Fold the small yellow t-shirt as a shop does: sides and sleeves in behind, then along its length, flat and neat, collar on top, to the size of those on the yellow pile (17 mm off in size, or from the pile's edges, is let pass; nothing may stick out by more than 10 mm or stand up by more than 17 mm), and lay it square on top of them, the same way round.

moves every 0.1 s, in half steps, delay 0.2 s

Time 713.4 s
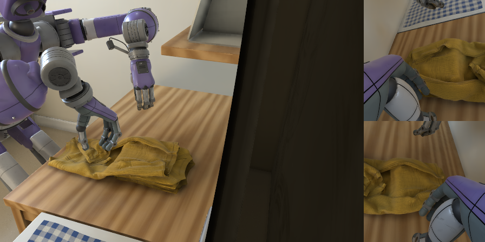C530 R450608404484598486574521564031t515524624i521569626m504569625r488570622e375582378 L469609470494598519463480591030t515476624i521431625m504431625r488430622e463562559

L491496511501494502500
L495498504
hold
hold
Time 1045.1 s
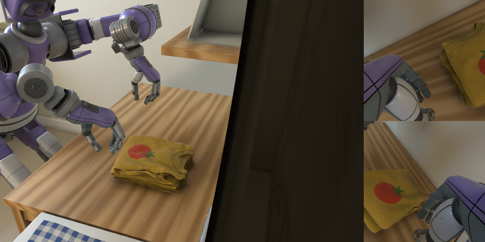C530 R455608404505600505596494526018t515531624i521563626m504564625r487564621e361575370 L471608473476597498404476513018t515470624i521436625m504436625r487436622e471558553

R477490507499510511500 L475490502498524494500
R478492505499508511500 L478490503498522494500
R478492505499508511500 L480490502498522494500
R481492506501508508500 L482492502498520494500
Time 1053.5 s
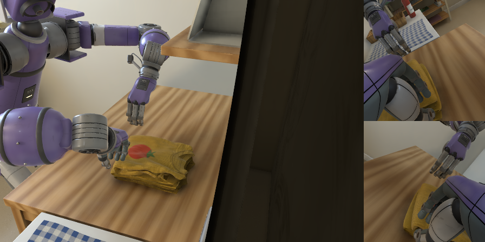C530 R458625410493598518523484596018t515531624i521563626m504564625r487564621e386583375 L467622463489599503523500597018t515470624i521436625m504436625r487436622e471578557

hold
hold
L499504496
R501500502498500501500 L498508492
R501500504496500501500 L496512489
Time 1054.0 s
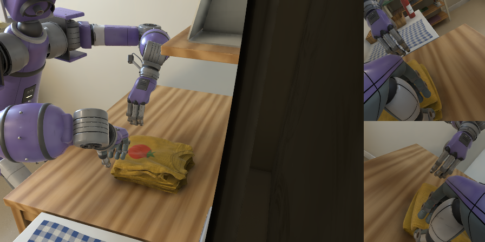C530 R458624410493598517523485596018t515531624i521563626m504564625r487564621e386583375 L467622463489599503523500597018t515470624i521436625m504436625r487436622e471578557

R502502506496500501500 L497514484
R502502506496500501500 L496518482
R502500508494500502500 L496520482
R502500508492500502500 L495520485
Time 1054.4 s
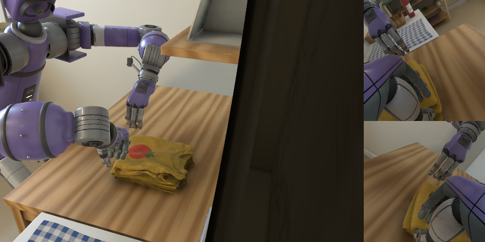C530 R458624411492599515523488597018t515531624i521563626m504564625r487564621e387583376 L467625460489599503523500597018t515470624i521436625m504436625r487436622e472580554

R502502508492500501500 L497520490
R502502508494500500500 L499518496
R503502510494500502500 L499516498
R503502510494500502500 L500516500
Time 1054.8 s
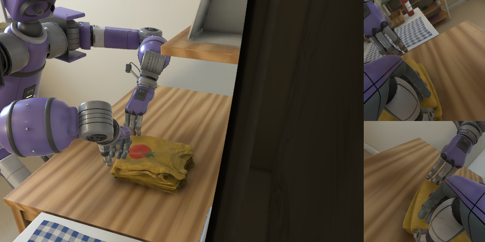C530 R458625412491599509523493597018t515531624i521563626m504564625r487564621e388582376 L466629457489599503523500597018t515470624i521436625m504436625r487436622e472582552

R502502508494500502500 L500516500e500500500
R502502508494500502500 L502514499
R502502508494500502500 L502510499
R502504506 L501506502
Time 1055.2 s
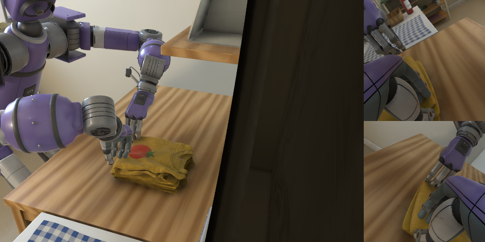C530 R459625414490599505523498597018t515531624i521563626m504564625r487564621e390581377 L466633457489599503523500597018t515470624i521436625m504436625r487436622e472582552

R501504504 L499502504
R501504504 L500502506
R501504504 L502502506
R501506502 L502502508
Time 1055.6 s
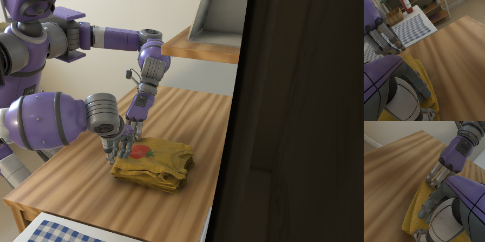C530 R459626415489599503523500597018t515531624i521563626m504564625r487564621e391581377 L466634457489599503523500597018t515470624i521436625m504436625r487436622e472583553

R500506500 L502502508
R501506502 L502502506
R501508502 L502502506r500500499
R501508502 L501504504m500501500
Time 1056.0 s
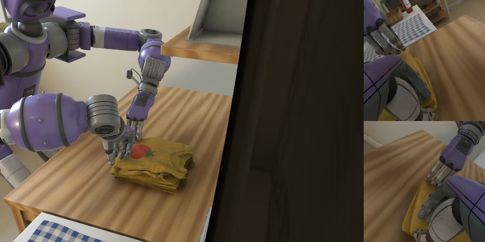C530 R459627415489599503523500597018t515531624i521563626m504564625r487564621e391582377 L466634459489599503523500597018t515470624i521436625m504436625r487436622e472583554

R500508500 L501504502
R500512500 L501504502
R498516501 L501504502
R500518500 L500504500
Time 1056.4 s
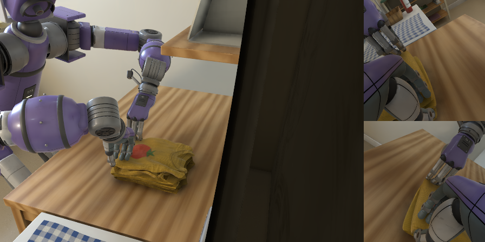C530 R459629416489599503523500597018t515531624i521563626m504564625r487564621e391583377 L467635459489599503523500597018t515470624i521436625m504437625r487436621e472584554

R500518500
R500518500
R500518500 Lr501500501
R500514500
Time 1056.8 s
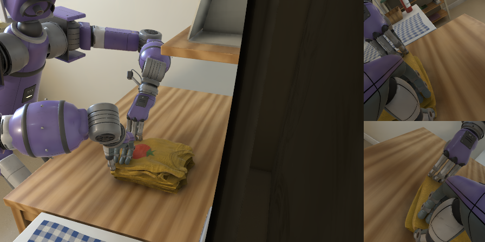C530 R459633416489599503523500597018t515531624i521563626m504564625r487564621e391585377 L467635459489599503523500597018t515470624i521436625m504437625r487436621e472584554

R500510500 Lm500499500
Rm500499500e502494499
hold
R500502500498500501500 Lr499500500
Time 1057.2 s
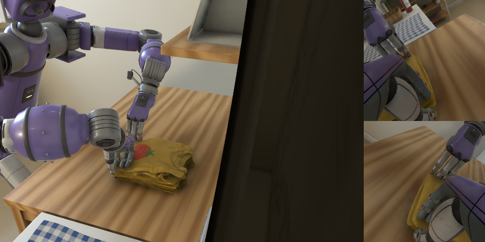C530 R459635416489599503523499597018t515531624i521563626m504564625r487564621e391585377 L467635459489599503523500597018t515470624i521436625m504437625r488436622e472584554

hold
Rm501500500
hold
Lm500500501
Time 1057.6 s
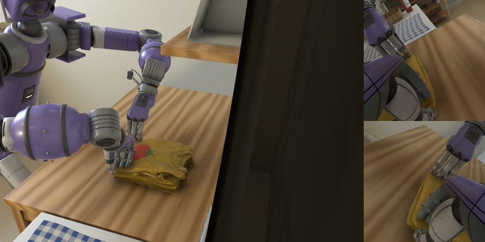C530 R459635416489599502523500597018t515531624i521563626m504563625r487564621e391584377 L467635459489599503523500597018t515470624i521436625m504437625r487436622e472584554

R502498499m500501500 L500496500
R502490499 L502490499
R502480499 L502482499
R502474499 L503476497
R504474499 L503476497m500500499
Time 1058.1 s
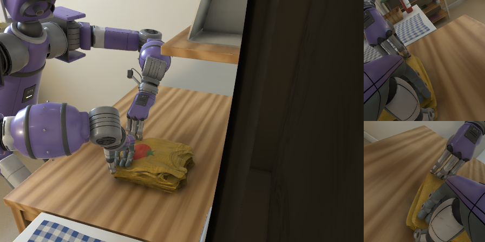C530 R460633416489599502523500597018t515531624i521563626m504564625r487564621e391584377 L467633459489599503523500597018t515470624i521436625m504436626r487436622e472583554

R506476498 L506480498
R510482497 L510486497
R513486496 L515490495
R521490493 L523492493
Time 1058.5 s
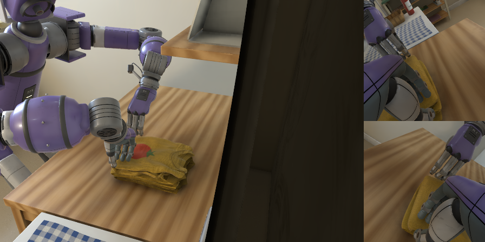C530 R461628415489599502523500597018t515531624i521563626m504564625r487564621e392582378 L468629459489599503523500597018t515470624i521436625m504437625r487436622e472581554

R527490491 L529492491
R529490491 L529492491
R527492491 L527494491e503492489
R519496494 L521496493
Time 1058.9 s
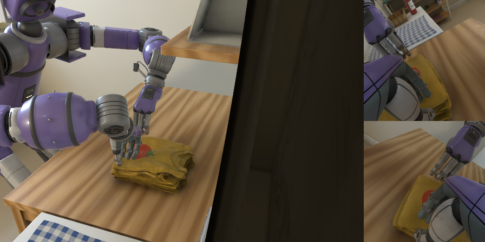C530 R466626414489599503523500597018t515531624i521563626m504564625r487564621e397581380 L474627457489599503523500597018t515470624i521436625m504437625r487436622e473581551

R513498496 L515498495
R508498498
hold
hold
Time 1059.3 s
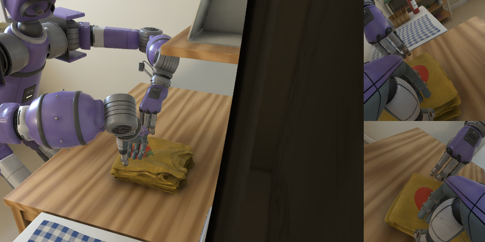C530 R469625413489599502523500597018t515531624i521563626m504564625r487564621e400581382 L477626456489599503523500597018t515470624i521436625m504437625r487436622e473580549

hold
L501506497
R500502500 L503512495
R498504501 L504520494
R496504501 L504522492
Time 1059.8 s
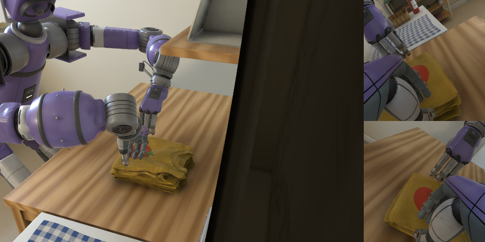C530 R469625413489599502523500597018t515531624i521563626m504564625r487564621e400581382 L477627456489599503523500597018t515470624i521436625m504437625r487436622e473581549

R496504501 L502522493
R498506501 L501518496
R498506501 L502512499
R496506501 L503506503
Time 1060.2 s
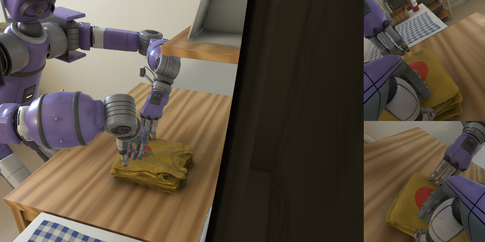C530 R469626413489599502523500597018t515531624i521563626m504564625r487564621e399581382 L478632454489599503523500597018t515470624i521436625m504437625r487436622e473583547

R496508501 L502504508
R498510501 L502502508
R500512500 L502504508
R500514500e500498500 L502504508
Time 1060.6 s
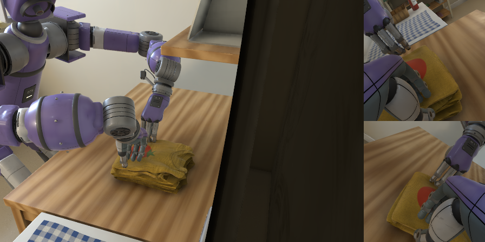C530 R468627413489599502523500597018t515531624i521563626m504564625r487564621e399582381 L478633455489599503523500597018t515470624i521436625m504436625r487436622e473584548

R500518500 L502506506
R502520499 L501508502
R500524500 L501510502
R500522500
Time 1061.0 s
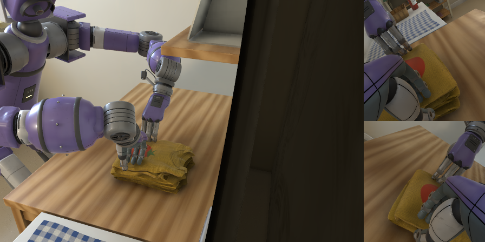C530 R468631413489599502523500597018t515531624i521563626m504564625r487564621e399583382 L479634457489599503523500597018t515470624i521436625m504436625r487436622e472584549

R500518500 L499504503r501500499
R500512500 L498504501m500500501
L500504500
L500502500r500499500
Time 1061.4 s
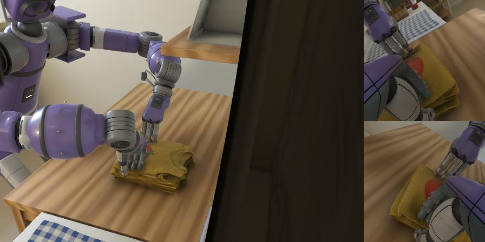C530 R468635413489599502523500597018t515531624i521563626m504564625r487564621e399585382 L479635457490599502523500597018t515470624i521436625m504436625r488436621e472585549

R502494499m499500501 L500498500
R502488499 L500492500i500501500r499500501
R502478499 L502482499
R502472499m500499500 L502476499
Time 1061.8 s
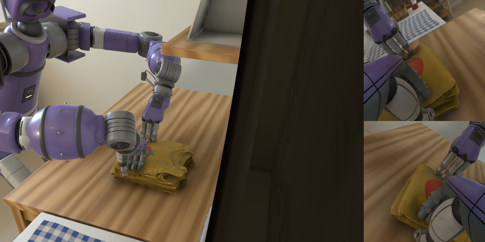C530 R468634413489599502523500597018t515531624i521563626m504564625r487564621e399584382 L479634457489599502523500597018t515470624i521436625m504436626r488436621e472584549

R504472499 L504476499
R506478500 L505480496i500499500
R510484499 L514486491
R516488497500502500500 L524490488e503490484
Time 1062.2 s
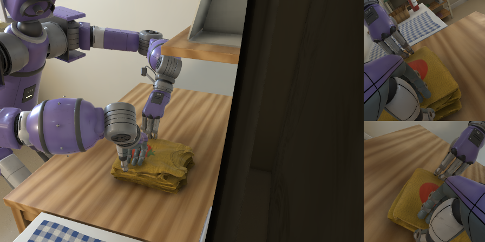C530 R469629413489599502523500597018t515531624i521563626m504563626r487564621e400582382 L479630456489599503523500597018t515470624i521437625m504436626r487436622e473582549

R523492495 L531494484e503490478
R530494495500504500500 L536494482
R534494493500504500500 L534496483
R532496494500504500500 L527500487
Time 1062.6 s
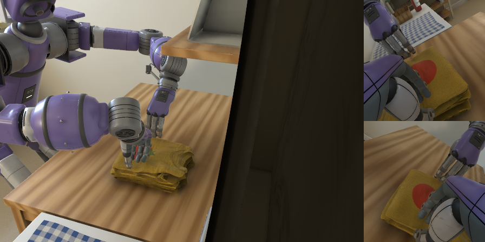C530 R473626412489599503524500597018t515531624i521563626m504563626r487564621e404581385 L485628454489599503523500597018t515470624i521436625m504436626r487436622e474581543

R524498496499504498500 L514504491
R518498496 L507508496
R510498497500502500500 L504514499
R504500499 L503520501
